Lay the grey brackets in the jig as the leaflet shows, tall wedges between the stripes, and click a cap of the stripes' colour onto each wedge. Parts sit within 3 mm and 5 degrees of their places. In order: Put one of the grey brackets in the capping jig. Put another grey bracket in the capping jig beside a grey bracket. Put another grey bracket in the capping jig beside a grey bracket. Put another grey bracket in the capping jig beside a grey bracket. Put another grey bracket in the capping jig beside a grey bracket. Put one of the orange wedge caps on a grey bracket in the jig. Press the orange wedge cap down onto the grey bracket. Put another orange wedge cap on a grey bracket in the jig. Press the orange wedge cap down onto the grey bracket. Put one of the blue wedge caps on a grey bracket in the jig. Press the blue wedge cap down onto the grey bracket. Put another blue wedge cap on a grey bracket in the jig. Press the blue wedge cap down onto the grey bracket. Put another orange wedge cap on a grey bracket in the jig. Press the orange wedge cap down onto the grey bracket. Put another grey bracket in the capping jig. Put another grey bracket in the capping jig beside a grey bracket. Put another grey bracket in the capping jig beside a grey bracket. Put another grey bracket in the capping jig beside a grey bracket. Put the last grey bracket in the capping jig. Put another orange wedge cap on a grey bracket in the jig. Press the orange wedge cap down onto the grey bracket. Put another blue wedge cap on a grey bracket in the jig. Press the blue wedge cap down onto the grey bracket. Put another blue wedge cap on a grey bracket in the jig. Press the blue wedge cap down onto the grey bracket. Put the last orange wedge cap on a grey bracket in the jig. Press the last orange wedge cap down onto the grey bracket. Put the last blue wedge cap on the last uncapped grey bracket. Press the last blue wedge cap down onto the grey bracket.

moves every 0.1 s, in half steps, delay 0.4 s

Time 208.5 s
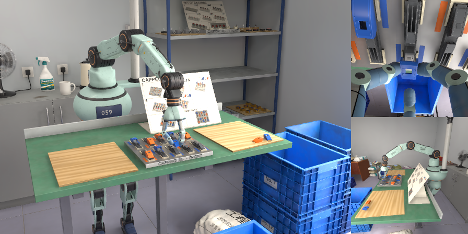C516 R502624599505598480600494496032t500480647i516509647m471517646e452527676

hold
R503510501498504501500
R503518501497506502500
R501520502
R501516502499502503500
R500514500
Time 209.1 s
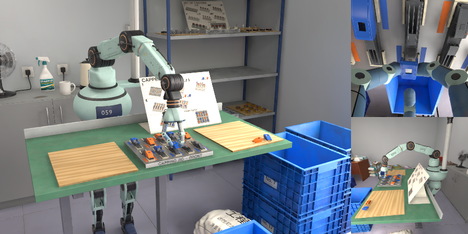C516 R502625599505598480600494496032t500480647i516509647m471517646e453528675

R500510500500500500500
hold
hold
R500502500
hold
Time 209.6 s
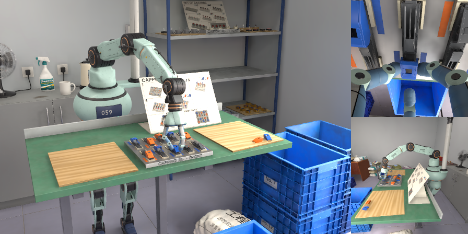C516 R503630599502598479600496493032t500480647i516509647m471517646e454531675

Rt500486499i509505499m504497500
Rt500489498i507504498
Rt500490497i507505498m504498500
Rt500496499i507504500
Rt500501501i503502501
Rt500503502i501501502
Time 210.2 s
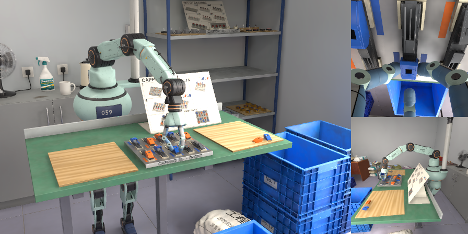C516 R502630599503598479600496493034t500478647i517509646m471516646e454531675

hold
hold
Rt500501500
hold
hold
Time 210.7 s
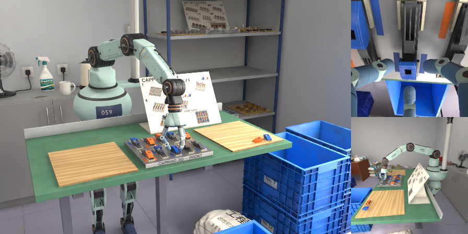C516 R502631599503598479600496493043t500469646i525515646m475514646e454532675

R500496500
R500490500
R492484514515502502500
R485484528531504504500
R484488527530504503500
R488496519523504502500
R495506510513502501500
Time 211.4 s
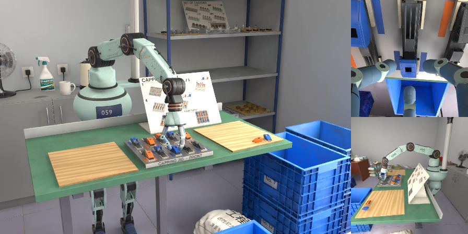C516 R502629600502598480600496493041t500471647i525515647m475514646e454531675

R498516504
R498522501
R498528501
Rm498500503
R498524504m499499503
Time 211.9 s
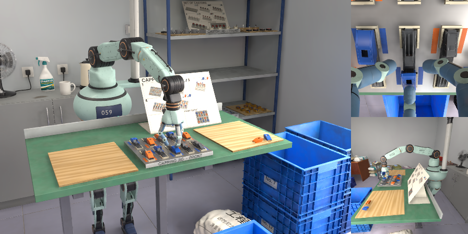C516 R499628605500600500599500490041t500471647i525515647m475514646e453536673

Rm501498503
Rm502497503
R497518507m502497503
R498502504503500501500
R494484499500500500500m501498503
R475468487501500502500m498500503
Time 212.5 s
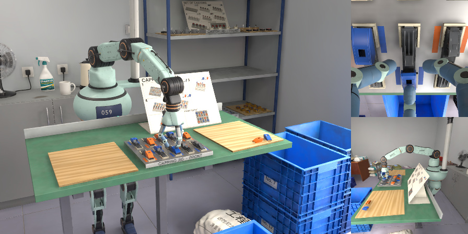C516 R500629605501600498599499490040t500471647i525515647m478513644e453537673

R455458476504500502500m497502501
R447462476m497503499
R454472479504500502500
R474482488
hold
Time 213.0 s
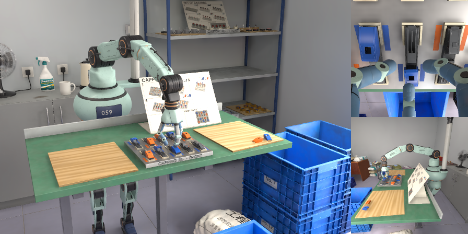C516 R498625604501600497600499490039t500471647i525515647m478511648e451533673

hold
hold
hold
B499500500
B494504500
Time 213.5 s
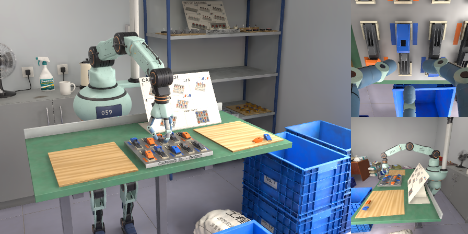C516 R488619599500600500600500490041t500471647i525515647m475514647e446530671

R498500501 B486510500
B476516500
B466522500
B458527499
B452531499
B449534500
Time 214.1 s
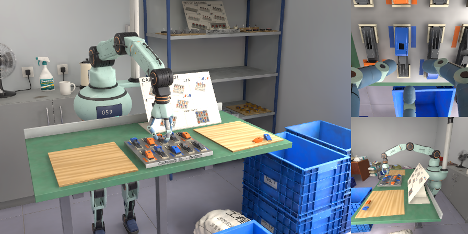C516 R489619602500600500600500490041t500471647i525515647m475514647e447530674

B447535500
B448534500
R500500500 B451532499
B456529499
B461525500
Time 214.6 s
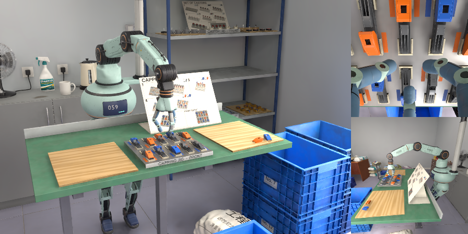C516 R493619629500600500600500490041t500471647i525515647m475514647e451530700

B470520500
B479514500
B490507500
hold
B502503500
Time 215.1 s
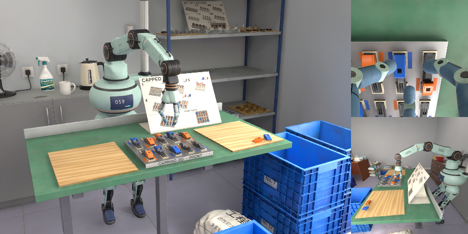C516 R498619660500600499599500490041t500471647i525515647m475514647e456530730

B503507500
B503511500
B503514500
B504518500
B506521500
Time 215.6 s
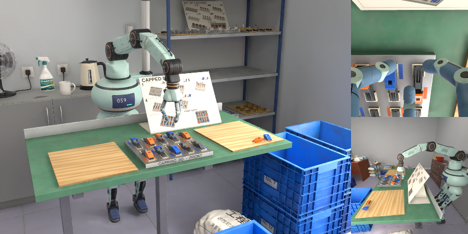C516 R499619666500600500599500490041t500471647i525515647m475514647e458530737

B507524500
B507526501
B508529501
B509531501
B509533500
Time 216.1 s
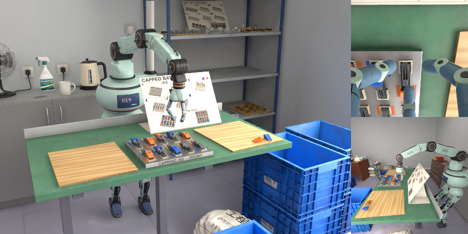C516 R508619667500600500599500490041t500471647i525515647m475514647e466530738

B510534500
B510536500
B511538501
B511538501
B511539501
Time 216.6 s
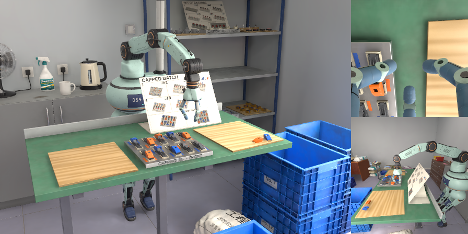C516 R525619669500600500600500490041t500471647i525515647m475514647e483530741

B511539500
B511539500
B511539501
B510538501
B510537501
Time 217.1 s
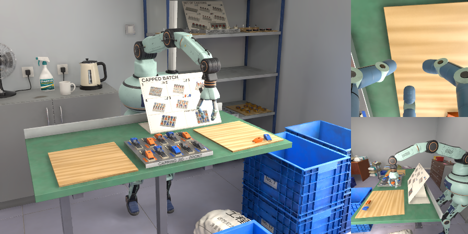C516 R547619673500600500600500490041t500471647i525515647m475514647e504530744

B510535500
B510533500
B509532501
B508530501
B508527500
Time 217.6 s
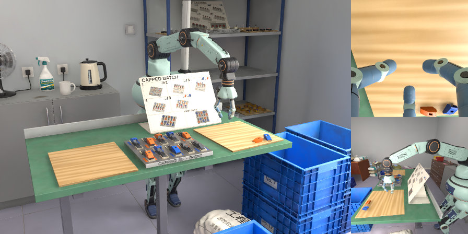C516 R568619676500600500600500491041t500471647i525515647m475514647e526530747

B507524500
B506521501
B505518501
B504515500
B503512500
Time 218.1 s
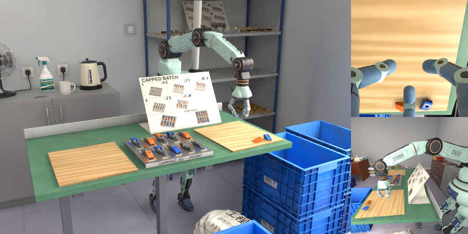C516 R586619679500600500600500491041t500471647i525515647m475514647e543530749

B502508500
B502505500
B504502500
B513500500
B528499500
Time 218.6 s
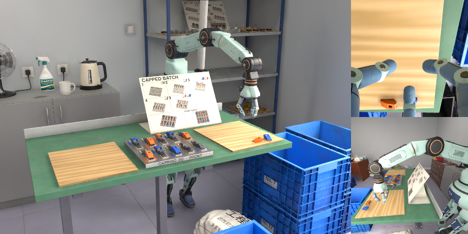C516 R596619680500600500600500491041t500471647i525515647m475514647e553530751

B543500501
B551500501
B552500501
B544500500
B529501500
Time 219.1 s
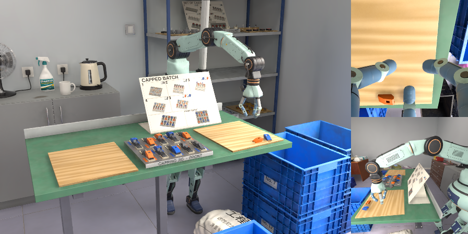C516 R599618676500600499600500491041t500471647i525515647m475514647e556530746

B512500500
hold
hold
hold
hold
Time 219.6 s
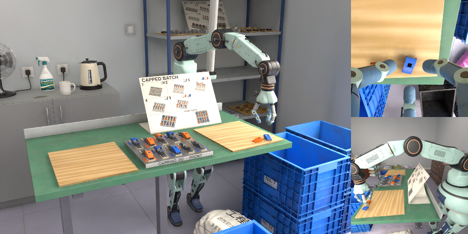C516 R609620652500600500600500491041t500471647i525515647m475514647e567530724

hold
hold
hold
R471516469500466496500
R443532439497432492500
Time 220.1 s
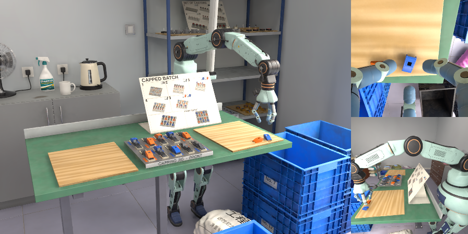C516 R609619653500600500600500491041t500471647i525515647m475514647e566530724

R434536433496428490500
R443530443496438493500
R468518468497462495500
R491506489
hold
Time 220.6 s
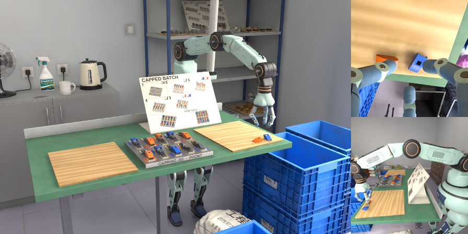C516 R604622647503600500599497516041t500471647i525515647m475514647e563535720

R500500500
R500502500
R502514499
R503530498
R503536498
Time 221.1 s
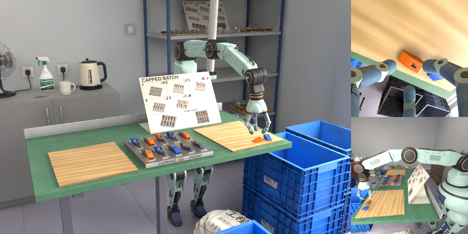C516 R596626639507600500589494544041t500471647i525515647m475514647e558543716

R502534499
R500530500
R500522500
R500514500
R500506500
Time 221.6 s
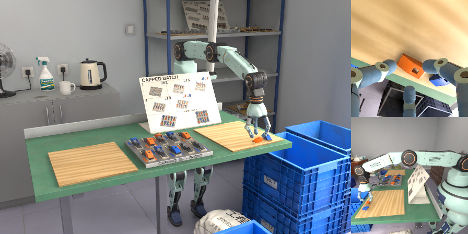C516 R597631639507600500590494544041t500471647i525515647m475514647e558548716

R500502500
hold
hold
Rt500495500i492495500m508495500
hold
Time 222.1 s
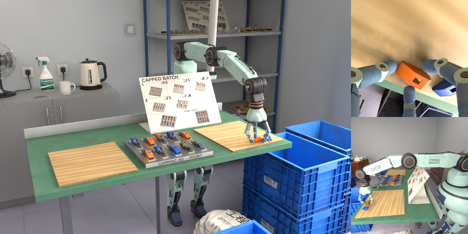C516 R597637639507600499590494544041t500471647i525515647m475514647e558552716

hold
Rt500498500
Ri498499499m503499499
Ri496498499m504499499
Ri495498499m505499498
Ri494498499m506499498
Ri493498498m507500498
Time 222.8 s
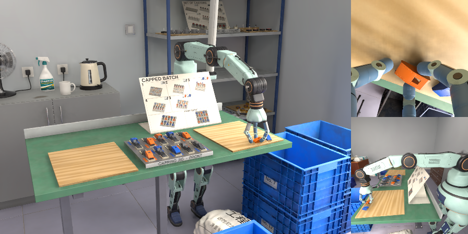C516 R597637639507600499590494544034t500466647i518510647m482510647e558552716

Ri493499498
hold
hold
R500484500
R497466499
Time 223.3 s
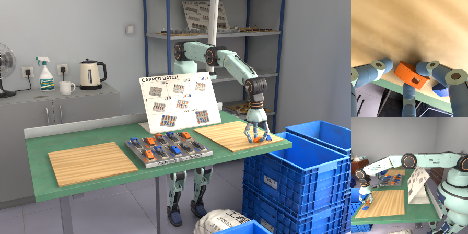C516 R597637639507600499590494544033t500466647i517509647m483509647e558552716

R486458497500506500500
R471460495501516502500
R446460489501528502500
R422460485501540502500
R401468481501550502500
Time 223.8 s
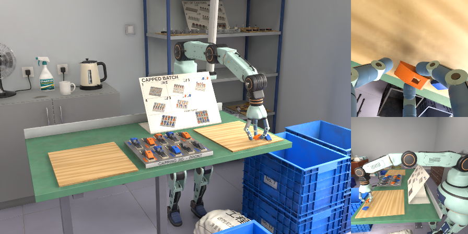C516 R596632639507600499590494544033t500466647i517509647m483510647e558548716

R387476478501558502500
R382488477501562502500
R381496475501562502500
R384500476501560502500
R382500477500560500500
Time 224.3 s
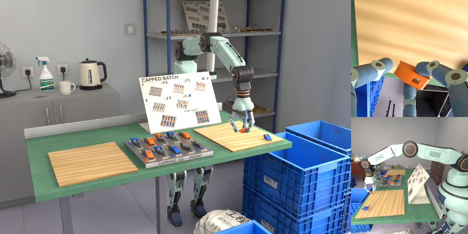C516 R577622635505600498599495510033t500466647i517509647m483510647e550534715

R382500477498560501500
R382500477498562501500
R385500478498560501500
R386500477498558501500
R399502478498552501500
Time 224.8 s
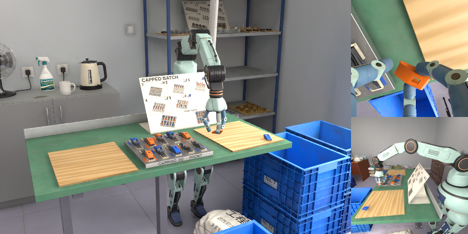C516 R545621628503600496588495454033t500466647i517509647m483510647e534530712

R418506483497544499500
R444514490497530499500
R468522494498516501500
R486522497
R496512498500502500500
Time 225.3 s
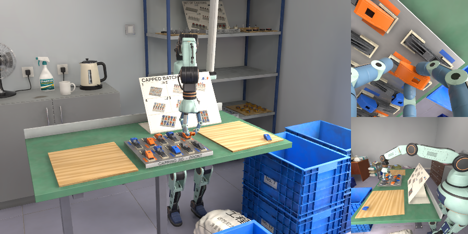C516 R515622622500600494553495415033t500466647i517509647m483510647e519535710

R500506500
hold
hold
hold
R502500496502506496500
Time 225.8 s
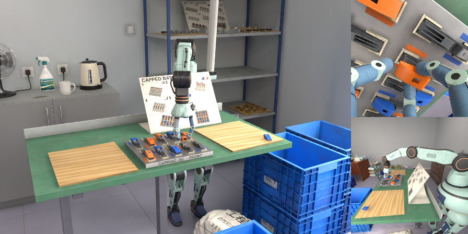C516 R509626621499600493543494410033t500466647i517509647m483510647e515541709

R502502496505514492500
R501512497503510493500
R500518500
R500518500
R500514500
R500514500
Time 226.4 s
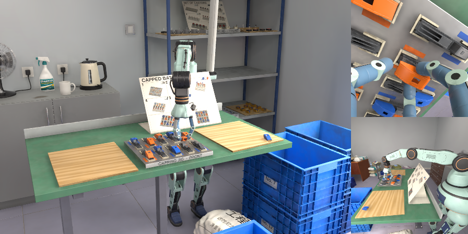C516 R509626620502600495538495408033t500466647i517509647m483510647e514545708

R500512500
hold
hold
hold
Rt500506500i508504500m492504500
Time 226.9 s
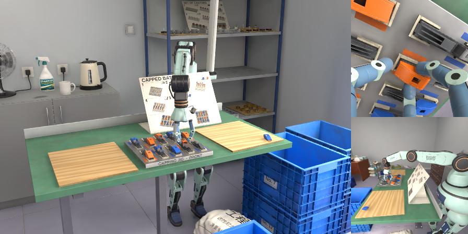C516 R509630620503600495537494407033t500466647i517509647m483510647e514549708

Ri509505499m491505499
hold
Ri506504500m494503500
Ri501501500m499501500
hold
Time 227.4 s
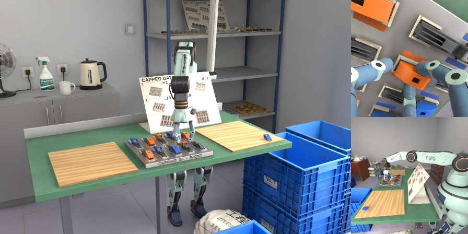C516 R509631620503600495537494407033t500467647i518509647m482510647e514550708

Rm501499500
Ri499500500
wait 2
R500486500
R501474497
R507474484492496503500
R514482470484494505500
R516490469483494506500
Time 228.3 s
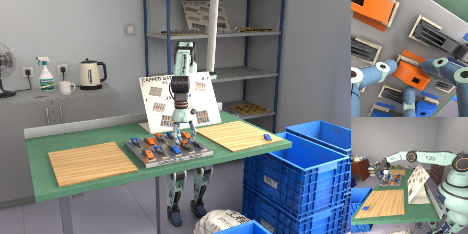C516 R509631620503600495537494407041t500472647i525514647m475514646e514550708

R514500477487496506500
R507508489
R501514494
R499520498
R500528500t500499500
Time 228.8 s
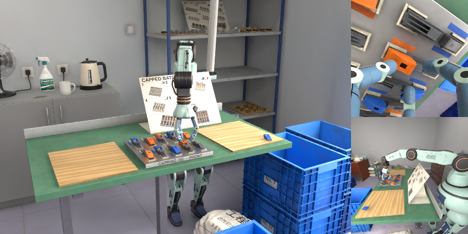C516 R512626615500599486540487409041t500472647i525514647m475514646e516545708

R500528500t500497502
Rt500494504
Rt500491505
Rt500490506
R501520494t500488506
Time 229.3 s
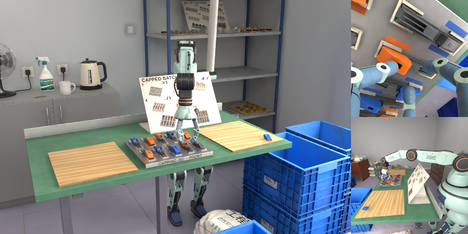C516 R512627614499599484541486410039t500474645i525514647m475514646e517547708

R501504497t500486505
R501486502500500500500t500485504
R512472504500496500500t500486501
R529464508498492501500t500503497
R554478518498488501500t500509496
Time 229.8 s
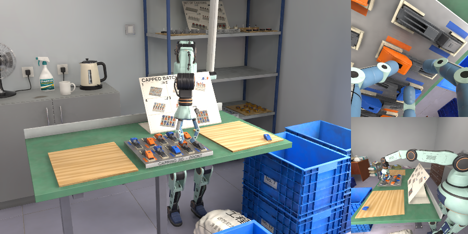C516 R512627614498599485541487410040t500474647i525514647m475514646e517547708

R577492525498484501500t500510497
R597498531498478501500t500506499
R612500536499474503500
R618500537499474503500t500502500
R618500537499474503500
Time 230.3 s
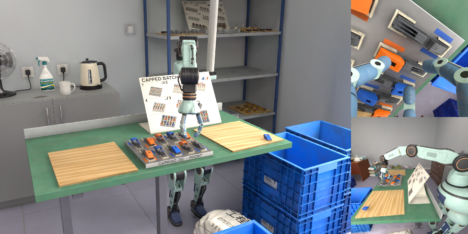C516 R518621616499599484546487412046t500465648i525514647m475514646e520536710

R616500538499474503500
R616500538499474503500
R616500538498474501500
R616500538498474501500
R617500536498474504500
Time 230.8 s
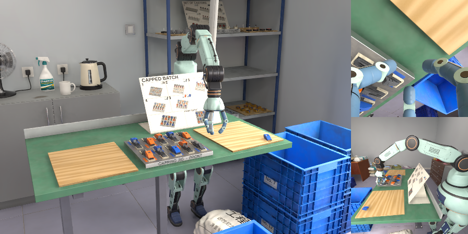C516 R548621626500598482565487425041t500471647i525514647m475514646e535523714

R618502537498472504500
R616508538499474503500
R613514538499474503500
R600522532498478501500
R581528525498482501500
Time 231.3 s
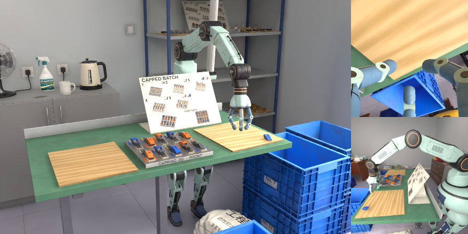C516 R579621636501598481582488444041t500472647i525514647m475514646e551520720

R553530517498488501500
R531528509498492501500
R515518505
hold
hold
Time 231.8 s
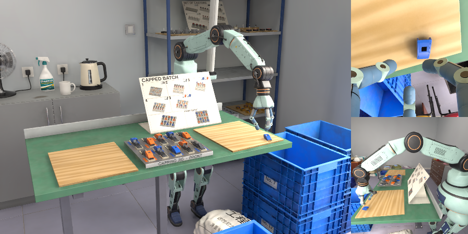C516 R607626645503598480592490463041t500472647i525514647m475514646e565526724

hold
hold
R498514501
R498528501
R498528501
R500520500
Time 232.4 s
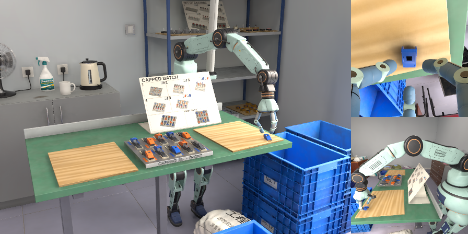C516 R612630646503598479594490466041t500472647i525514647m475514646e568530725

R500514500
R500508500
hold
hold
Rt500509500i492495500m496503500
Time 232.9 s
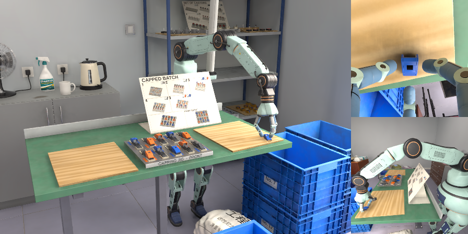C516 R611635647503598479594490466041t500472647i525514647m475514646e568533724

hold
Ri493496500
hold
Rt500502499i497498499
Rt500504499i496497499
Rt500505499i495496499
